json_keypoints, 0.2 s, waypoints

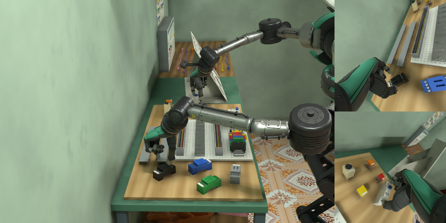R 558 -339 89, 0 0 -100, 38 -92 0, 36, tips 15 11 124, 15 82 125, 6 43 74, -10 41 66, -22 39 59. L 654 188 73, 0 0 -100, -72 69 0, 25, tips 15 -19 124, 15 -74 125, 6 -44 74, -10 -40 66, -21 -39 60. Base. Camera 529 1253 664, 9 -92 -38, -100 -8 -5
{"right": {"points": [558.2, -339.1, 209.5, 547.2, -313.3, 89.4, 568.7, -365.4, 89.5], "thumb": [14.8, 11.3, 124.0], "index": [15.3, 82.1, 125.1], "middle": [6.1, 43.4, 74.0], "ring": [-10.0, 40.5, 65.5], "little": [-21.7, 39.1, 59.2]}, "left": {"points": [654.3, 187.9, 193.5, 638.3, 203.2, 73.4, 670.6, 172.5, 73.5], "thumb": [15.0, -19.3, 124.2], "index": [15.2, -74.1, 125.2], "middle": [6.4, -43.6, 74.2], "ring": [-9.9, -40.1, 66.1], "little": [-21.4, -38.9, 59.8]}, "base": [0.0, 0.0, 0.000]}

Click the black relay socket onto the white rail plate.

{"right": {"points": [556.6, -339.7, 201.9, 549.5, -319.2, 81.8, 566.5, -359.5, 81.9], "thumb": [14.8, 18.3, 124.1], "index": [14.8, 71.9, 125.2], "middle": [5.9, 43.8, 73.6], "ring": [-10.1, 40.8, 64.9], "little": [-21.2, 38.9, 59.3]}, "left": {"points": [653.3, 187.3, 192.8, 637.4, 202.9, 72.8, 670.1, 172.6, 72.8], "thumb": [14.8, -19.9, 124.3], "index": [15.0, -73.3, 125.3], "middle": [6.3, -43.7, 74.5], "ring": [-9.9, -40.1, 66.7], "little": [-21.1, -39.0, 58.9]}}
